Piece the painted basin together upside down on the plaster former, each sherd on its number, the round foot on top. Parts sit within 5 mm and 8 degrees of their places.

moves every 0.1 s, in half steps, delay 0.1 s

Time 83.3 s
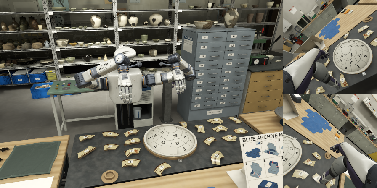C523 R480612515500600500518500402096t515488623i521606624m504606625r487607622l472604602e403600559 L560625574500600500482500598096t515512623i521394624m504394625r487393622l472396602e603622650

hold
R500496500 L500496500
R500486500e500486500 L500486500e500486500
R500472500e500472500 L500472500e500472500
R500458500e500460500 L500460500e500460500
R500450502e502454502 L500450502e500454498
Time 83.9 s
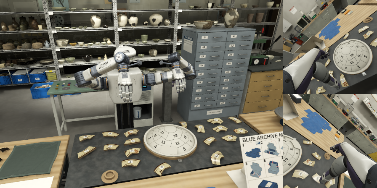C523 R480609515500600500518500402096t515488623i521606624m504606625r487607622l472604602e403597559 L561622573500600500482500598096t515512623i521394624m504394625r487393622l472396602e603619649

R500446500e502450502 L500446500e498452496
R500452500e500452502 L500450500e500454498
R500456500e500456500 L500458500e500456500
R500458500e500458500 L500458500e500456502
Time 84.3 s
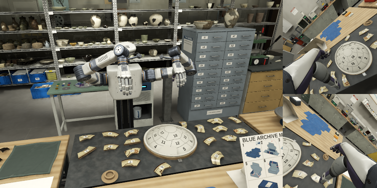C523 R480599515500600500518500402096t515488623i521606624m504606625r487607622l472604602e403587560 L561612574500600500482500598096t515512623i521394624m504394625r487393622l472396602e603609649

R500458500e500458500 L500458500e500458500
R500458500e500458500 L500458500e500458498
R500458500e500458500 L500458500e500458500
R500460500e500460500 L500460500e500458500
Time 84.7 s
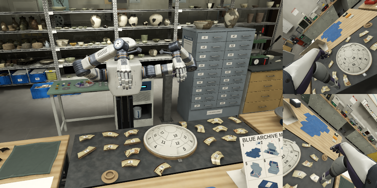C523 R480590515500600500518500402096t515488623i521606624m504606625r487607622l472604602e403579560 L561603574500600500482500598096t515512623i521394624m504394625r487393622l472396602e603601649

R500460500e500460500 L500460500e500460500
R500460500e500460500 L500460500e500460500
R500460500e500460500 L500462500e500460500
R500464500e498462498 L500464500e500462502
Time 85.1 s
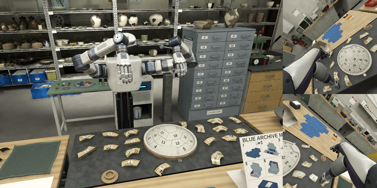C523 R480581515500600500518500402096t515488623i521606624m504606625r487607622l472604602e403570560 L561595574500600500482500598096t515512623i521394624m504394625r487393622l472396602e603592649

R500472500e496466496 L500472500e502464506
Re496482496 L500486500
hold
hold
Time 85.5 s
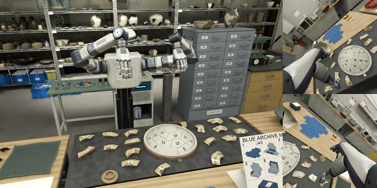C523 R480576515500600500518500402096t515488623i521606624m504606625r487607622l472604602e403564559 L560589574500600500482500598096t515512623i521394624m504394625r487393622l472396602e603585650

hold
hold
hold
B500502500
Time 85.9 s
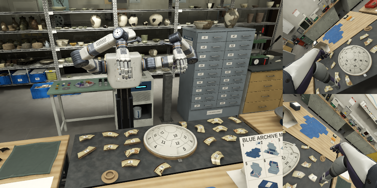C523 R480576515500600500518500402096t515488623i521606624m504606625r487607622l472604602e403564559 L561589574500600500482500598096t515512623i521394624m504394625r487393622l472396602e603586650

B500510500
B500524500
B500538500
B500550500
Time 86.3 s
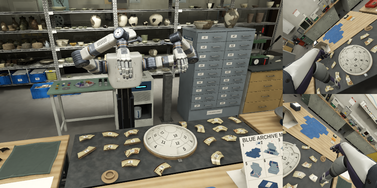C523 R482576515501600500518500402096t515488623i521606624m504606625r487607622l472604602e407564560 L563589574501600500482500598096t515512623i521394624m504394625r487393622l472396602e607585650

B500558500
B500563500
B500563500
B500560500
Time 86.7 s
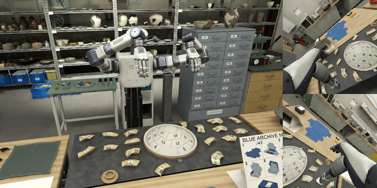C523 R507576520500600500518500402096t515488623i521606624m504606625r487607622l472604602e430564564 L588589579500600500482500598096t515512623i521394624m504394625r487393622l472396602e630585655

B500554500
B500545500
B500533500
B500518500
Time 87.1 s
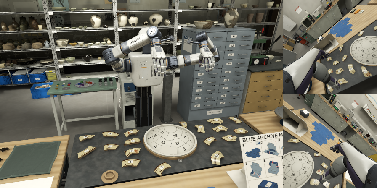C523 R530576524500600500518500402096t515488623i521606624m504606625r487607622l472604602e453564568 L611589583500600500482500598096t515512623i521394624m504394625r487393622l472396602e653585659

hold
hold
hold
hold
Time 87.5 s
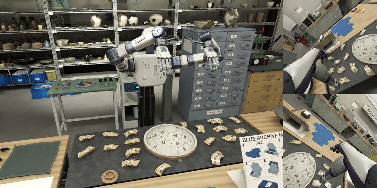C523 R534576525500600500518500402096t515488623i521606624m504606625r487607622l472604602e457564569 L615589584500600500482500598096t515512623i521394624m504394625r487393622l472396602e658586660

hold
hold
hold
hold
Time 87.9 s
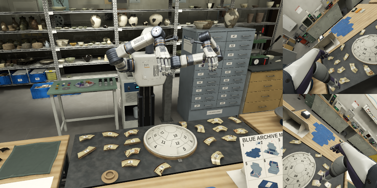C523 R534576525500600500518500402096t515488623i521606624m504606625r487607622l472604602e457564569 L615589584500600500482500598096t515512623i521394624m504394625r487393622l472396602e657585660

hold
hold
hold
Lr500501500
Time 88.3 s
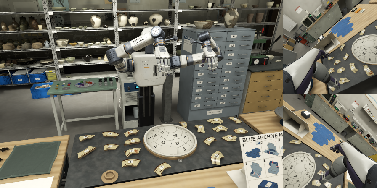C523 R533576525500600500518500402096t515488623i521606624m504606625r487607622l472604602e457564569 L614589584500600500482500598096t515512623i521394624m504394625r487393622l472396602e657585660

Li501500500m501500500r500518501l500505503
Li502500500r500547490l503533506
Li502500500m502500500r502562461l507560489
Lr503542450l507556459
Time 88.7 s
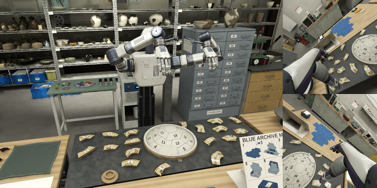C523 R534576525500600500518500402096t515488623i521606624m504606625r487607622l472604602e457564569 L615589584500600500482500598096t515512623i522395624m505394625r487417621l473407608e657585660

Lr501516459l502527455
Lr501502482
Ll501499493
Lr500500498l501500498
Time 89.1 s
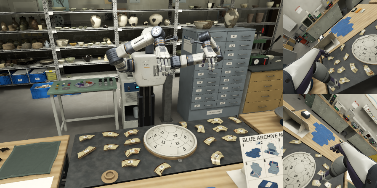C523 R534576525500600500518500402096t515488623i521606624m504606625r487607622l472604602e457564569 L615589584500600500482500598096t515512623i523394624m506394625r490460569l478461564e657585660

Rr500499500 Lr500500498l501500498
Ri501500500m501500500r500482501l500495503 Ll500500498
Ri502500500r501452490l503467506 Ll500500498
Ri502500500m502500500r502438461l507440489
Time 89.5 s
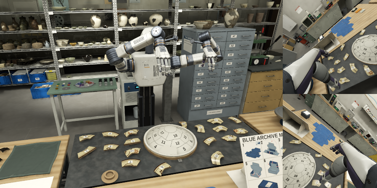C523 R534576525500600500518500402096t515488623i522605624m504606625r488594623l472600605e457564569 L615589584500600500482500598096t515512623i523394624m506394625r490460566l479461561e657585660

Rr502458450l507444459
Rr501484463l502473455
Rr501498482
Rr501500493l501501493
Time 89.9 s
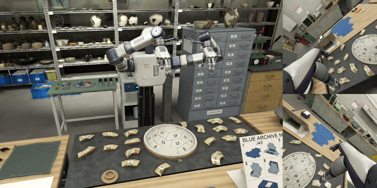C523 R534576525500600500518500402096t515488623i523606624m506606625r490540572l478538566e457564569 L615589584500600500482500598096t515512623i523394624m506394625r490460566l479461560e657585660

Rr500501495l501500496 L500502498t500496501i500506501m500505500
L496516484502502500500t500488501i500515501m500512500
Rr500500499l500500498 L490534466506504502500t500488501i501514501m500512500
Rl500500499 L484556444510508502500t500487500i501511500m500512500
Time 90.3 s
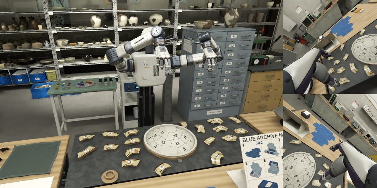C523 R534576525500600500518500402096t515488623i523606624m506606625r490541566l479539560e457564569 L614591582500600501483499598085t515504624i523406626m506402625r490460566l479461560e657586659

L478572430514512502500t500488500i500504500m500512500
L474584418520516502500t500494500i500504500m500505500
L472592408524520502500t500495500i500504500m500505500
L472598404526522502500i500504500e474498406
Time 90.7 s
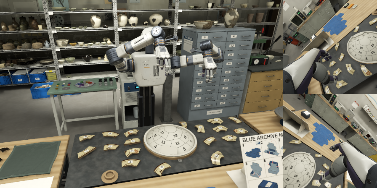C523 R534576525500600500518500402096t515488623i523606624m506606625r490540566l479539560e457564569 L609606568499599513492487599063t515492624i524414626m506414625r490460566l479461560e656586649

L470598402526522500500t500492500m500504500l500500499
L470596404526522500500t500499500m500501500l501500500
L470596406524520498500
L474586416520516498500
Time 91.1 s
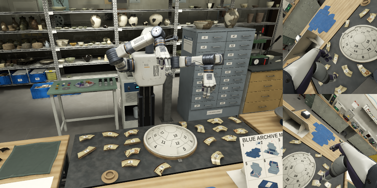C523 R534576525500600500518500402096t515488623i523606624m506606625r490540566l479539560e457564569 L603626549502595532507468594056t515488624i524417626m506417625r490460566l479461560e649586628

L476574428514514498500
L482556444508510498500
L486540460504506498500
L494522478
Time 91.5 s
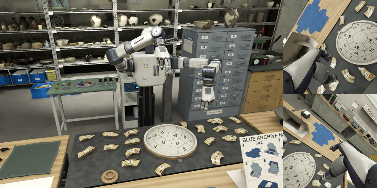C523 R534576525500600500518500402096t515488623i523606624m506606625r490540566l479539560e457564569 L599640535507591541515458590057t515489624i524417626m506417625r490460566l479461560e639591611

L498508492500500500500
hold
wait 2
L500500500
R504502500502500498500
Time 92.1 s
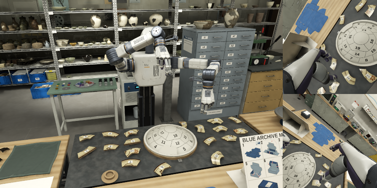C523 R534576525500600500518500402096t515488623i523606624m506606625r490540566l479539560e457564569 L598642534507591542515458589057t515489624i524417626m506417625r490460566l479461560e636592608

R510506504504498494500
R520510508506498488500e498506498
R526512510510496482500e494506498 Le500492500
R534514514514496478500e494508498
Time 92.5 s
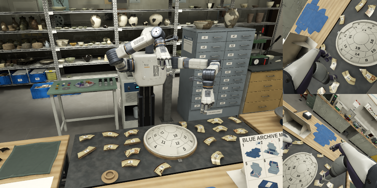C523 R536577526504600502519502402096t515488623i523606624m506606625r490540566l479539560e457565568 L598642534507591542515458589057t515489624i524417626m506417625r490460566l479461560e636593608

R540516520518496472500e496512494
R548516526522496466500e492514494
R554514530528498462500e490516494
R558510536534498456500e490520492
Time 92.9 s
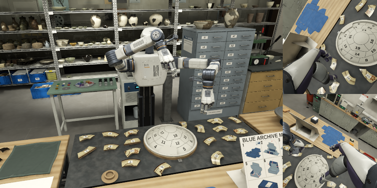C523 R545580530523596515523509403096t515488623i523606624m506606625r490540566l479539560e455567568 L598642534507591542515458589057t515489624i524417626m506417625r490460566l479461560e636592609

R560504542540500452500e488522492
R562494546546504448500e486524492
R560484546554506446500e486526492
R556470544562508442500e484528492
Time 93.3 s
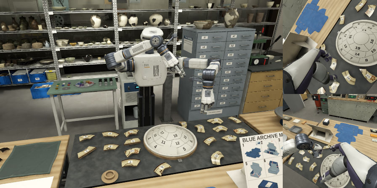C523 R558580539552577538528526408096t515488623i523606624m506606625r490540566l479539560e453571566 L598642534507591542515458589057t515489624i524417626m506417625r490460566l479461560e636591609

R548460538570512442500e484532492
R540448528578516440500e484532492
R532438514588518440500e480534494
R518430494596520442500e482534494
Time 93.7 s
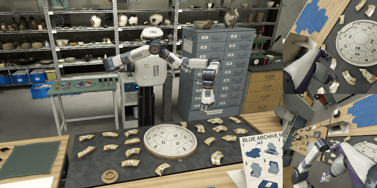C523 R570570548578525558538554425096t515488623i523606624m506606625r490540566l479539560e450577565 L598642534507591542515458589057t515489624i524417626m506417625r490460566l479461560e636592609

R506430474602522442500e480538494
R496434460596524444500e480534496
R486442450582526448500e480526498
R476452444572526452500e480522500
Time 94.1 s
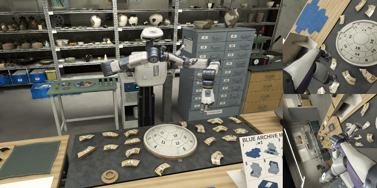C523 R573553543582456537557574463096t515488623i523606624m506606625r490540566l479539560e446584564 L598642533507591542515458589057t515489624i524417626m506417625r490460566l479461560e636591609

R466462434572528452500e482520500
R456480424574530452500
R450500418576532456500
R442522414578534458500
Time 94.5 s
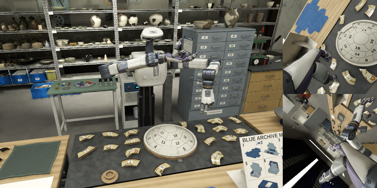C523 R565544528563423490576564486096t515488623i523606624m506606625r490540566l479539560e442588564 L598642534507591542515458589057t515489624i524417626m506417625r490460566l479461560e636592609

R432540414578536458500e482522502
R428562420578538462500
R422582426578540466500
R418600436576542468500
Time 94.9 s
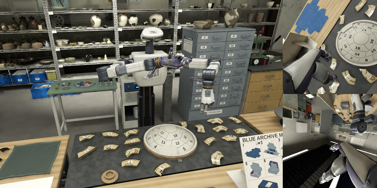C523 R551552509531430435590543496096t515488623i523606624m506606625r490540566l479539560e438592564 L598642534507591542515458589057t515489624i524417626m506417625r490460566l479461560e636592609

R412618450574546470500e482520504
R412624468572546474500e480512506
R408624484570548478500e480512506
R398586490562552472500
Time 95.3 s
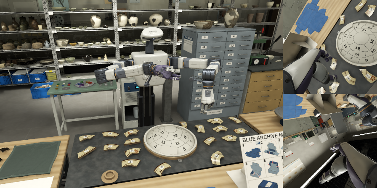C523 R532576497494471404595528486096t515488623i523606624m506606625r490540566l479539560e434595566 L598642533507591542515458589057t515489624i524417626m506417625r490460566l479461560e636592609

R386540493554558464500
R380514499548562460500e488508504
R388518507548560460500
R420560504556550458500
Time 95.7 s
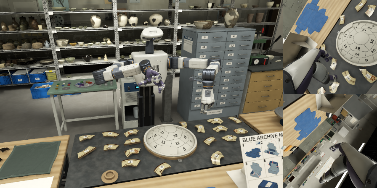C523 R508590496456515411590516459096t515488623i523606624m506606625r490540566l479539560e431598567 L598642534507591542515458589057t515489624i524417626m506417625r490460566l479461560e636592609

R456602498564544454500e506520496
R480624500568540452500e512520496 Le500500500
R490616510566540456500e510516496
R494602520560538460500e512524496
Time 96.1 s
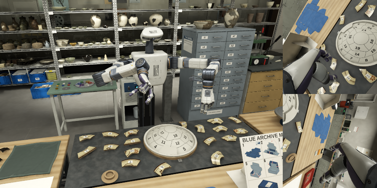C523 R496610498445564446577513437096t515488623i523606624m506606625r490540566l479539560e431601566 L598642534507591541515458589057t515489624i524417626m506417625r490460566l479461560e636591609

R498584528554538464500e508522498
R500572530550536470500e508520498
R502560530546534474500e508518498
R504550528542530478500e506512498
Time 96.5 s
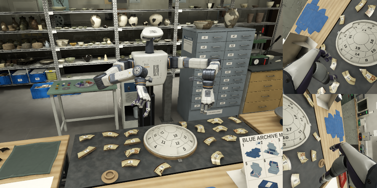C523 R495630505457590491562523425096t515488623i523606624m506606625r490540566l479539560e433606566 L598642534507591542515458589057t515489624i524417626m506417625r490460566l479461560e636591609

R504538524536528482500e504512500
R504532522532524486500e504510500
R504522520526520488500
R504516516520514490500
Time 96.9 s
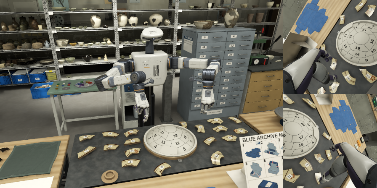C523 R497639512471593523551535421096t515488623i523606624m506606625r490540566l479539560e434609566 L598642533507591542515458589057t515489624i524417626m506417625r490460566l479461560e636592609

R504512510514510494500
R502508506510506496500
hold
hold
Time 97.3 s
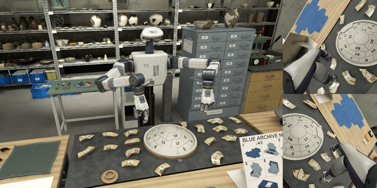C523 R498642515478591536546542422096t515488623i523606624m506606625r490540566l479539560e435610566 L598642534507591542515458589057t515489624i524417626m506417625r490460566l479461560e636592609

hold
R482490510500502500500 L488494510498510500500i500501500m500501500
R462482520498506500500 L472494522496522500500
R432492538498510500500 L456506534492542502500
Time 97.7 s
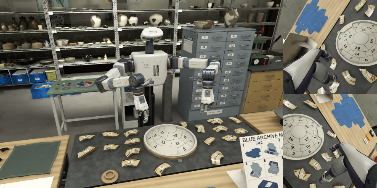C523 R497641516479591537546542422096t515488623i523606624m506606625r490540566l479539560e434610566 L598642534508591541517458589057t515489624i524417626m506417625r490460566l479461560e637591609

R408512552496514498500e402512550 L448526542490562504500t500499500
R388530563496522498500e380512573 L444540546488578508500
R380536567494526498500 L446540544488586510500
R378538571496528498500 L450540542488592512500e514532516
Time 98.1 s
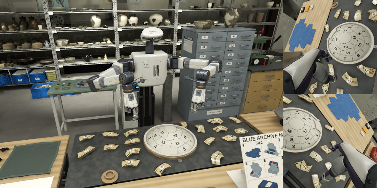C523 R480643525483592536538539416096t515488623i523606624m506606625r490540566l479539560e415612576 L589646541520594529552465578056t515489624i524417626m506418625r490460566l479461560e640595612

R380536569494526498500 L454538540490594514500e508532508
R392534562496522498500 L458538538492594516500
R406530554496518498500 L458536538494592518500
R428524540498512500500 L460538536498594518500
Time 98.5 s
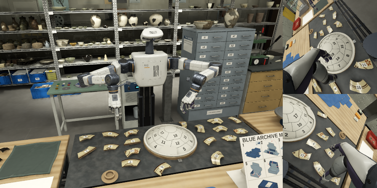C523 R456650539491594534523535409096t515488623i523606624m506606625r490540566l479539560e393612598 L579654549523597507592476531056t515489624i524417626m506418625r490460566l479461560e641602614

R448518528500508500500 L462538532502594518500e476532474
R472512514 L462540532504594518500
L460540532506592516500
L456542534508590514500
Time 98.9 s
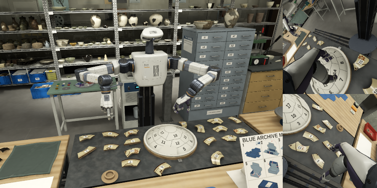C523 R445654546494594534517534408096t515488623i523606624m506606625r490540566l479539560e386608611 L570661556511599496594489467056t515489624i524417626m506418625r490460566l479461560e637610609

L454542534510588514500e442526450
L456542534512578510500
L458538532510570508500
L464536528508552506500
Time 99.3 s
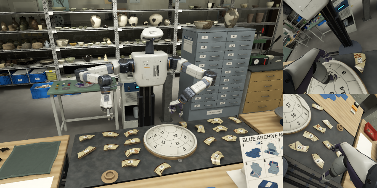C523 R445654546494594534517535408096t515488623i523606624m506606625r490540566l479539560e386608611 L561670563499600500558500419056t515489624i524417626m506418625r490460566l479461560e626616600

L472532520506536502500
L486520512504518500500
hold
hold
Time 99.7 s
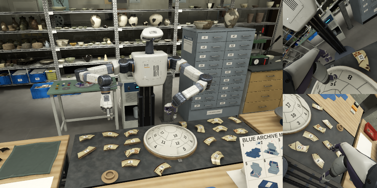C523 R445654546494594534517535408096t515488623i523606624m506606625r490540566l479539560e386608611 L555676568497600505533506406056t515489624i524417626m506418625r490460566l479461560e618620596

hold
hold
B500497497
B500489487
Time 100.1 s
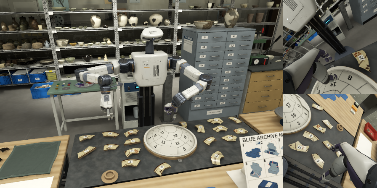C523 R445654546494594534517535408096t515488623i523606624m506606625r490540566l479539560e386608611 L555676568497600505533506406056t515489624i524417626m506418625r490460566l479461560e618621596

B500478472
B500466457
B502455444
B504447435
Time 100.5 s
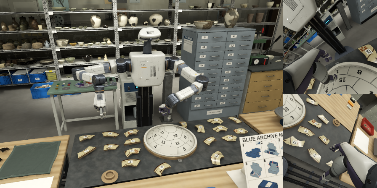C523 R429654550495594534510535407096t515488623i523606624m506606625r490540566l479539560e374608619 L541676564497600505526506404056t515489624i524417626m506418625r490460566l479461560e604621587

B506442429
L498500500 B510440425
B514440424
B516444428
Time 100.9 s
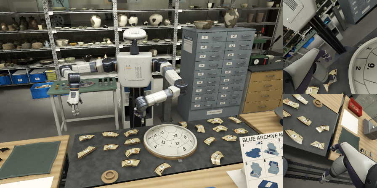C523 R381654564503594534491534407096t515488623i523606624m506606625r490540566l479539560e342608643 L494676556499600506506506400056t515489624i524417626m506418625r490460566l479461560e562621565

B517450435
B517458443
B515468455
R508496500500500502500 B511478468
